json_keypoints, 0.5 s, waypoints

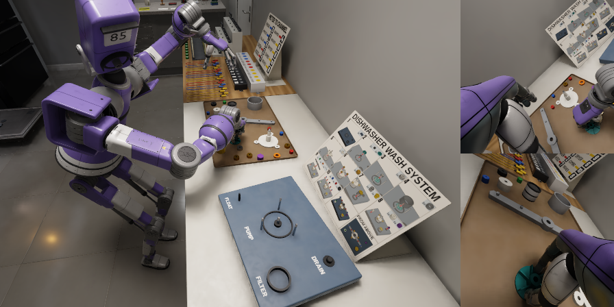R 495 160 22, 0 0 -100, 27 96 0, 17, tips 15 24 124, 15 69 126, 6 43 74, -10 40 66. L 419 239 333, 0 0 -100, -100 0 0, 96, tips 15 12 123, 21 -106 124, 4 -106 125, -13 -107 122. Base. Camera 561 -744 730, -7 74 -66, 100 9 -1
{"right": {"points": [494.7, 160.6, 141.9, 490.2, 142.4, 21.9, 500.2, 178.1, 21.9], "thumb": [15.4, 24.4, 124.1], "index": [15.1, 69.3, 125.5], "middle": [6.2, 43.5, 74.0], "ring": [-10.1, 40.2, 66.0]}, "left": {"points": [418.6, 238.5, 453.3, 360.5, 238.4, 333.3, 476.5, 238.6, 333.2], "thumb": [15.1, 12.0, 123.1], "index": [21.1, -105.7, 124.2], "middle": [4.0, -106.2, 125.3], "ring": [-12.5, -106.9, 121.6]}, "base": [0.0, 0.0, 0.000]}

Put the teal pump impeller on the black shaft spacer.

{"right": {"points": [494.6, 160.6, 139.9, 491.2, 146.1, 19.9, 499.2, 174.4, 19.9], "thumb": [15.4, 29.4, 124.1], "index": [15.1, 63.8, 125.4], "middle": [6.4, 43.6, 73.3], "ring": [-10.1, 40.2, 66.1]}, "left": {"points": [418.7, 238.5, 453.3, 360.6, 238.4, 333.3, 476.6, 238.5, 333.2]}, "base": [-0.2, 0.2, 0.000]}
